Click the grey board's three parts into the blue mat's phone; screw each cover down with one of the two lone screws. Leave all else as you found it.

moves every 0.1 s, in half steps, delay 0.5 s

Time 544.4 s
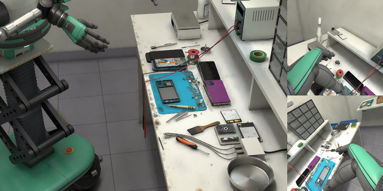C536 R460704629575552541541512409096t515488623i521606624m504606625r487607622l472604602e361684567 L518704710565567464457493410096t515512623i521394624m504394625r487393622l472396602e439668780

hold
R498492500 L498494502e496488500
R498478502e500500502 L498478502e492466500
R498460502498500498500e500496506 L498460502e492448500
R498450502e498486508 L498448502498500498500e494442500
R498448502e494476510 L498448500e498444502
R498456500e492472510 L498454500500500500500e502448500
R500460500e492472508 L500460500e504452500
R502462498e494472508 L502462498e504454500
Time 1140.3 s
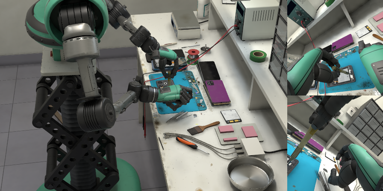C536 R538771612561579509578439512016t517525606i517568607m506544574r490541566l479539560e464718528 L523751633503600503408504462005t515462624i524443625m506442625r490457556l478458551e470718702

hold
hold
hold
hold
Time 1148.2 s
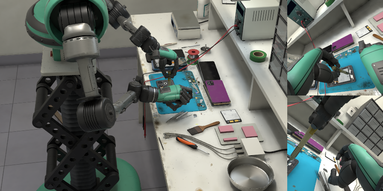C536 R538771612561579509578439512016t517525606i517568607m506544574r490541566l479539560e464718528 L523751634503600503408504462005t515462624i524443625m506442625r490457556l478458551e470718702

L500500500
hold
hold
hold
hold
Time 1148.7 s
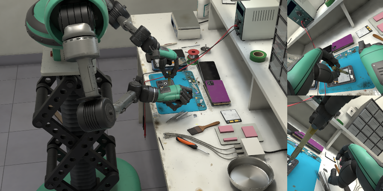C536 R538771612561579509578439512016t517525606i517568607m506544574r490541566l479539560e464718528 L523751633503600503408504462005t515462624i524443625m506442625r490457556l478458551e470718702

L498498500
hold
L498500500
L500502500
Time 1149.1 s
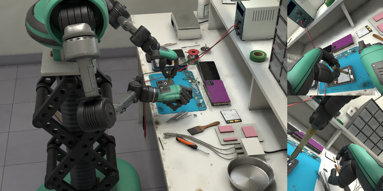C536 R538771612561579509578439512016t517525606i517568607m506544574r490541566l479539560e464718528 L523751634503600503408504462005t515462624i524443625m506442625r490457556l478458551e470718702

hold
hold
hold
L500498500
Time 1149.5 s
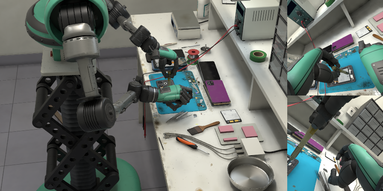C536 R538771612561579509578439512016t517525606i517568607m506544574r490541566l479539560e464718528 L523751634503600503408504462005t515462624i524443625m506442625r490457556l478458551e470719702

hold
hold
hold
hold
L500500500
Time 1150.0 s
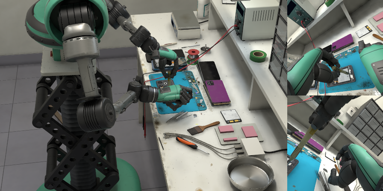C536 R538771612561579509578439512016t517525606i517568607m506544574r490541566l479539560e464718528 L523751634503600503408504462005t515462624i524443625m506442625r490457556l478458551e470719702

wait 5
L502498502
L502500502
hold
hold
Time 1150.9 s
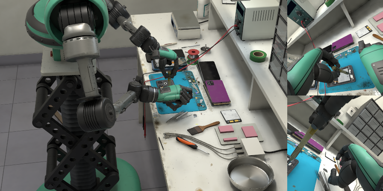C536 R538771612561579509578439512016t517525606i517568607m506544574r490541566l479539560e464718528 L523751634503600503408504462005t515462624i524443625m506442625r490457556l478458551e470719702

hold
hold
hold
hold
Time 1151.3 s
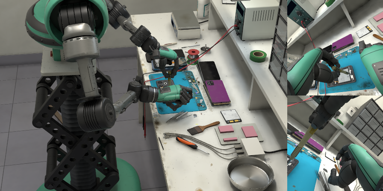C536 R538771612561579509578439512016t517525606i517568607m506544574r490541566l479539560e464718528 L524751634503600503408504462005t515462624i524443625m506442625r490457556l478458551e470718703

hold
hold
L498500498
hold
L500500500
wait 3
L500498500
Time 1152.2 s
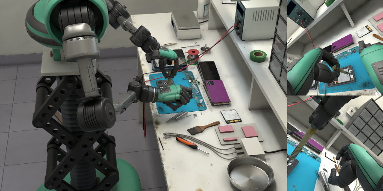C536 R538771612561579509578439512016t517525606i517568607m506544574r490541566l479539560e464718528 L523751634503600503408504462005t515462624i524443625m506442625r490457556l478458551e470719702

hold
L498498498
L498500498
hold
L500502500
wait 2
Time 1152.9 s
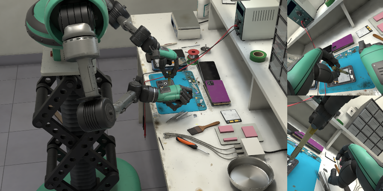C536 R538771612561579509578439512016t517525606i517568607m506544574r490541566l479539560e464718528 L523751634503600503408504462005t515462624i524443625m506442625r490457556l478458551e470719702

L500498500
hold
L500498500
hold
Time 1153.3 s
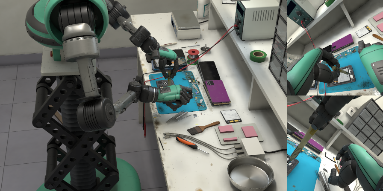C536 R538771612561579509578439512016t517525606i517568607m506544574r490541566l479539560e464718528 L523751633503600503408504462005t515462624i524443625m506442625r490457556l478458551e470719702

L498500500
Lt502491497i498506498
hold
hold
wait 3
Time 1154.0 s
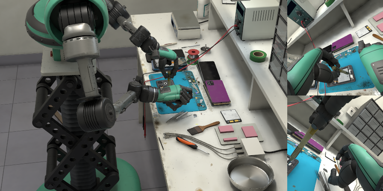C536 R538771612561579509578439512016t517525606i517568607m506544574r490541566l479539560e464718528 L523751633503600503408504462005t515462624i524443625m506442625r490457556l478458551e470719702

hold
hold
L500500500
hold
hold
L500500500
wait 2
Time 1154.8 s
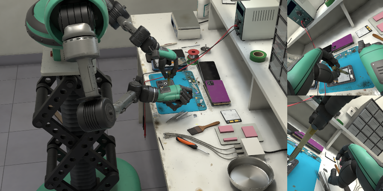C536 R538771612561579509578439512016t517525606i517568607m506544574r490541566l479539560e464718528 L523751633503600503408504462005t515462624i524442625m506442625r490457556l478458551e470719702

L500500500t501490497
hold
hold
hold
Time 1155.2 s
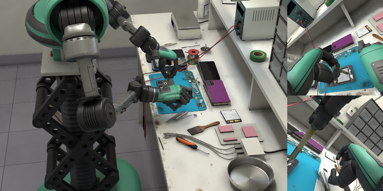C536 R538771612561579509578439512016t517525606i517568607m506544574r490541566l479539560e464718528 L523751633503600503408504462005t515462624i524442625m506442625r490457556l478458551e470719702

hold
hold
hold
L500496500
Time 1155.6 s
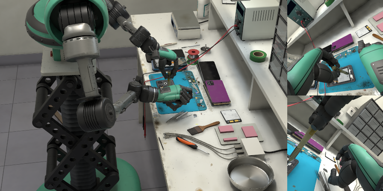C536 R538771612561579509578439512016t517525606i517568607m506544574r490541566l479539560e464718528 L523751633503600503408504462005t515462624i524442625m506442625r490457556l478458551e470719702

hold
L500496500
hold
hold
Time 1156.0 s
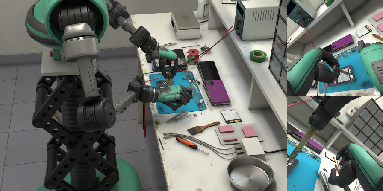C536 R538771612561579509578439512016t517525606i517568607m506544574r490541566l479539560e464718528 L523751633503600503408504462005t515462624i524442625m506442625r490457556l478458551e470719702

hold
hold
L502500500
Lt500491497i499506498
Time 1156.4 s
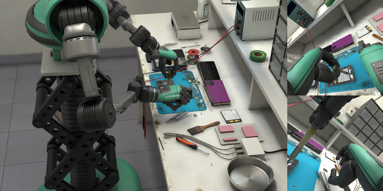C536 R538771612561579509578439512016t517525606i517568607m506544574r490541566l479539560e464718528 L523751633503600503408504462005t515462624i524442625m506442625r490457556l478458551e470719702

hold
hold
hold
L500498498
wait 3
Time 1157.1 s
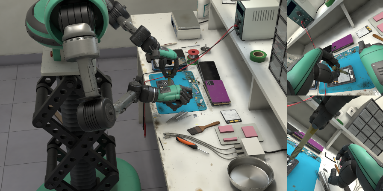C536 R538771612561579509578439512016t517525606i517568607m506544574r490541566l479539560e464718528 L523751633503600503408504462005t514462624i524443625m506442625r490457556l478458551e470719702

hold
hold
hold
L500500502
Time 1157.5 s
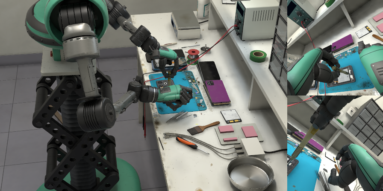C536 R538771612561579509578439512016t517525606i517568607m506544574r490541566l479539560e464718528 L523751633503600503408504462005t514462624i524443625m506442625r490457556l478458551e470719702

L500502502
hold
hold
hold
hold
L500498500
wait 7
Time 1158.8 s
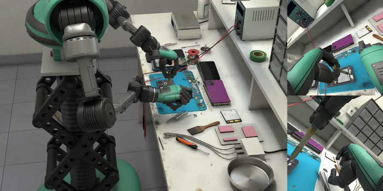C536 R538771612561579509578439512016t517525606i517568607m506544574r490541566l479539560e464718528 L523751633503600503408504462005t514462624i524443625m506442625r490457556l478458551e470719702

hold
hold
hold
L498500498
hold
hold
hold
L500498500
hold
L502496502
L502498502
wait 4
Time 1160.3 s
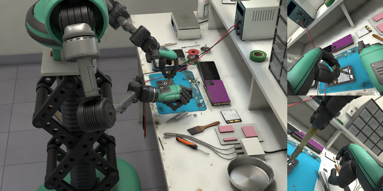C536 R538771612561579509578439512016t517525606i517568607m506544574r490541566l479539560e464718528 L523751633503600503407504462005t514462624i524443625m506442625r490457556l478458551e470719702

hold
hold
L498500500
hold
Lt502491497
L500500500
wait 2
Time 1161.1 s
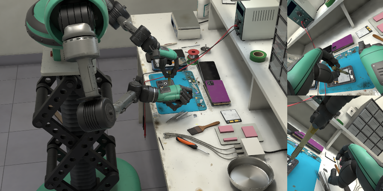C536 R538771612561579509578439512016t517525606i517568607m506544574r490541566l479539560e464718528 L523751633503600503408504462005t514462624i524443625m506442625r490457556l478458551e470719702

hold
L502500500
Le506496502
hold
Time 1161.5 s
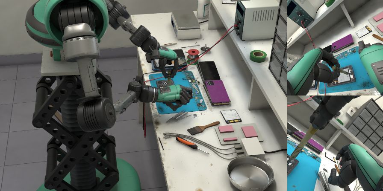C536 R538771612561579509578439512016t517525606i517568607m506544574r490541566l479539560e464718528 L523751633503600503408504462005t515462624i524443625m506442625r490457556l478458551e470719702

hold
hold
L498498500
hold
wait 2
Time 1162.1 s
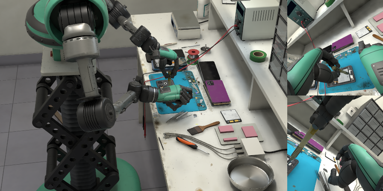C536 R538771612561579509578439512016t517525606i517568607m506544574r490541566l479539560e464718528 L524751633503600503408504462005t515462624i524443625m506442625r490457556l478458551e470718702

L500500500
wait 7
L502498500
hold
hold
hold
R500500502e474512509 L498500498e465528480
R500502502e435526521 Le403566437
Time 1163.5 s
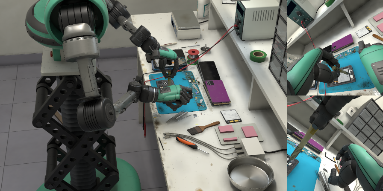C536 R538771612561579509578439512016t517525606i517568607m506544574r490541566l479539560e464718528 L523751633503600503408504462005t515462624i524443625m506442625r490457556l478458551e470718702

Re414532532 L496502500e362576402
R496500498e431522529 L496504504e380550408
Re465508516 Le438518449
hold
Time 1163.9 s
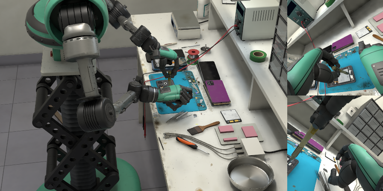C536 R538771612561579509578439512016t517525606i517568607m506544574r490541566l479539560e462719529 L524751633503600503407504462005t515462624i524443625m506442625r490457556l478458551e468720701

hold
R502502500 Lt500491497
hold
L498498500
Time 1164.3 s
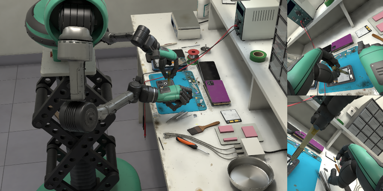C536 R538771612561579509578439511016t517525606i517568607m506544574r490541566l479539560e448723534 L523751633503600502407504462005t515462624i524443625m506442625r490457556l478458551e446731685

hold
hold
hold
hold
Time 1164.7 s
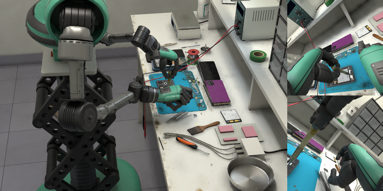C536 R538771612561579509578439511016t517525606i517568607m506544574r490541566l479539560e448723534 L524751633503600503408504462005t514462624i524443625m506442625r490457556l478458551e446731685

hold
L500496500
hold
L502496500
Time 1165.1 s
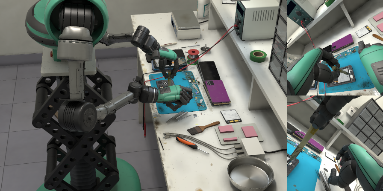C536 R538771612561579509578439511016t517525606i517568607m506544574r490541566l479539560e448723534 L524751633503600503408504462005t514462624i524443625m506442625r490457556l478458551e446731685

hold
hold
hold
L500500500
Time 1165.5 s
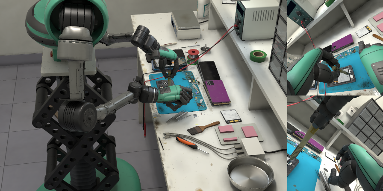C536 R538771612561579509578439511016t517525606i517568607m506544574r490541566l479539560e448723534 L524751633503600503408504462005t514462624i524443625m506442625r490457556l478458551e446731685

L500502500
hold
L500502500
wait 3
L500498500
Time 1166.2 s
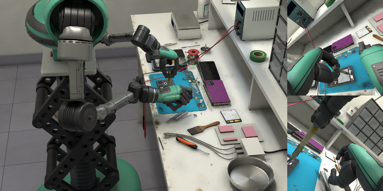C536 R538771612561579509578439511016t517525606i517568607m506544574r490541566l479539560e448723534 L524751633503600503408504462005t514462624i524443625m506442625r490457556l478458551e446731684

hold
L500496500
hold
hold
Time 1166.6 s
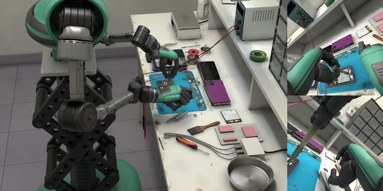C536 R538771612561579509578439511016t517525606i517568607m506544574r490541566l479539560e448723534 L524751633503600503408504462005t514462624i524443625m506442625r490457556l478458551e446731684

hold
L500502500
hold
hold
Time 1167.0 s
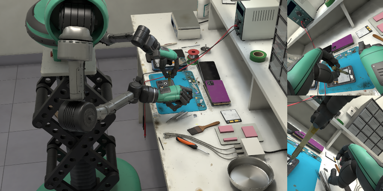C536 R538771612561579509578439511016t517525606i517568607m506544574r490541566l479539560e448723534 L524751633503600503408504462005t514462624i524443625m506442625r490457556l478458551e446731684

hold
L498500500
hold
L500500500
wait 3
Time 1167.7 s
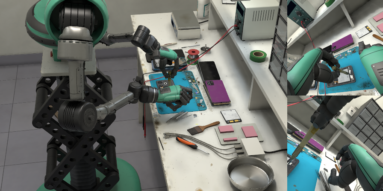C536 R538771612561579509578439511016t517525606i517568607m506544574r490541566l479539560e448723534 L524751633503600503408504462005t514462624i524443625m506442625r490457556l478458551e446731684

L500500500
hold
hold
hold
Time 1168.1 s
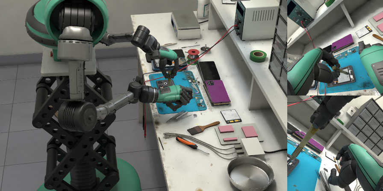C536 R538771612561579509578439511016t517525606i517568607m506544574r490541566l479539560e448723534 L524751633503600503408504462005t514462624i524443625m506442625r490457556l478458551e446731684

hold
Lt502491497m500505498
hold
hold
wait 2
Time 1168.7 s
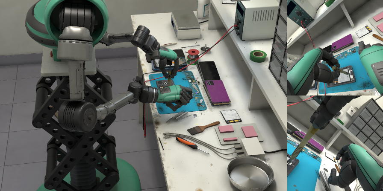C536 R538771612561579509578439511016t517525606i517568607m506544574r490541566l479539560e448723534 L524751633503600503408504462005t514462624i524443625m506442625r490457556l478458551e446731684

hold
hold
Lt501490497
hold
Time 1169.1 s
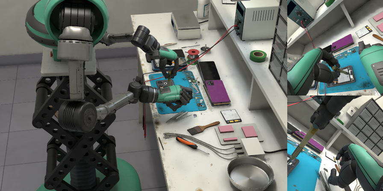C536 R538771612561579509578439511016t517525606i517568607m506544574r490541566l479539560e448723534 L524751633503600503408504462005t515462624i524443625m506442625r490457556l478458551e446731684

hold
hold
hold
hold
hold
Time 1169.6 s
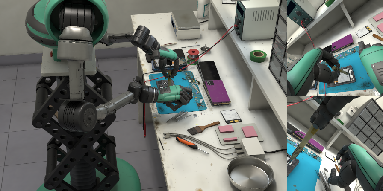C536 R538771612561579509578439511016t517525606i517568607m506544574r490541566l479539560e448723534 L524751633503600503408504462005t515462624i524443625m506442625r490457556l478458551e446731684

hold
hold
hold
hold
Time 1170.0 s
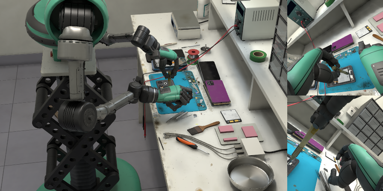C536 R538771612561579509578439511016t517525606i517568607m506544574r490541566l479539560e448723534 L524751633503600503408504462005t515462624i524443625m506442625r490457556l478458551e446731684

L500500502500514500500
L500502502502536502500
L500502502502562502500
L500502502502586502500
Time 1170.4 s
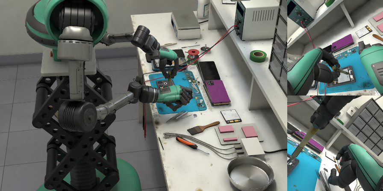C536 R538771612561579509578439511016t517525606i517568607m506544574r490541566l479539560e448723534 L524751633503600503408504462005t515462624i524443625m506442625r490457556l478458551e446731684

L500502504500598502500
L502502504500602502500
L502502504500602502500
L502502504500602502500
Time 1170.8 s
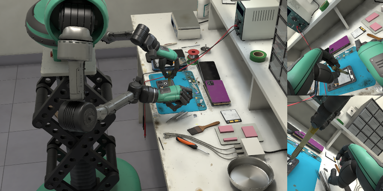C536 R538771612561579509578439511016t517525606i517568607m506544574r490541566l479539560e448723534 L524751633503600503401504487005t515462624i524443625m506442625r490457556l478458551e446730692

L502502502500602502500
L504502502500602502500
L506502502500602504500
L504504502500602504500
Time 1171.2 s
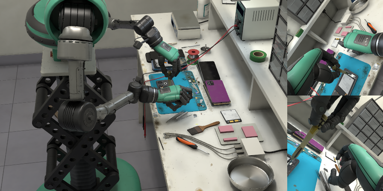C536 R538771612561579509578439511016t517525606i517568607m506544574r490541566l479539560e448723534 L524751634504600501418502557005t515462624i524443625m506442625r490457556l478458551e451721712

L504504500500602502500
L502504500500602502500
L502504498500604504500
L502504498502604504500
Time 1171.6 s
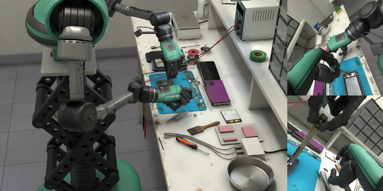C536 R538771612561579509578439511016t517525606i517568607m506544574r490541566l479539560e448723534 L524751634503600500479501598005t515462624i524443625m506442625r490457556l478458551e465711720

L502504498502602502500
L500504498502602502500
L500504498502604502500
L500502500502604502500
